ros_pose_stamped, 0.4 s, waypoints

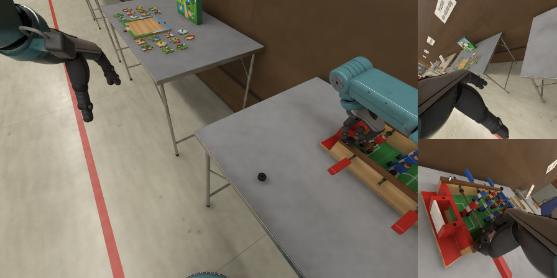R 566 -408 100, 0 0 -100, -49 -87 0, 11, tips 17 29 125, 16 63 125, 6 45 62. L 448 245 319, -3 0 -100, -100 0 3, 96, tips 15 12 123, 21 -106 124, 4 -106 125. Base. Camera 161 6 555, 63 5 -77, 8 -100 0
right_pose: {position: {x: 0.5661, y: -0.4080, z: 0.1002}, orientation: {x: 0.967, y: -0.255, z: 0.001, w: 0.000}}
right_gripper: {position: 0.0106}
right_thumb: {thumb_x: 0.0172, thumb_y: 0.0288, thumb_z: 0.1247}
right_index: {index_x: 0.0162, index_y: 0.0634, index_z: 0.1252}
right_middle: {middle_x: 0.0063, middle_y: 0.0454, middle_z: 0.0623}
left_pose: {position: {x: 0.4478, y: 0.2445, z: 0.3187}, orientation: {x: 0.707, y: -0.707, z: -0.009, w: 0.009}}
left_gripper: {position: 0.0960}
left_thumb: {thumb_x: 0.0152, thumb_y: 0.0120, thumb_z: 0.1231}
left_index: {index_x: 0.0212, index_y: -0.1057, index_z: 0.1242}
left_middle: {middle_x: 0.0041, middle_y: -0.1062, middle_z: 0.1253}
base: {forward: 0.0000, left: 0.0000, turn_left: 0.000}

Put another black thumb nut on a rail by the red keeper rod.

right_pose: {position: {x: 0.5661, y: -0.4080, z: 0.0999}, orientation: {x: 0.968, y: -0.251, z: 0.001, w: -0.001}}
right_gripper: {position: 0.0214}
right_thumb: {thumb_x: 0.0163, thumb_y: 0.0196, thumb_z: 0.1248}
right_index: {index_x: 0.0161, index_y: 0.0716, index_z: 0.1253}
right_middle: {middle_x: 0.0063, middle_y: 0.0444, middle_z: 0.0653}
left_pose: {position: {x: 0.4476, y: 0.2445, z: 0.3187}, orientation: {x: 0.707, y: -0.707, z: -0.009, w: 0.009}}
base: {forward: -0.0001, left: -0.0001, turn_left: 0.000}
